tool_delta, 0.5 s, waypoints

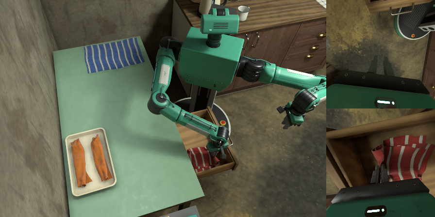R 329 1416 733, -1 100 0, -95 -1 -31, 4. L 640 1127 750, -4 100 1, 3 -1 100, 18. Base. Camera 2139, 2 80 60, 100 -2 0

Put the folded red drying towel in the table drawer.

R501501503500500500502 L500500500 B500500500
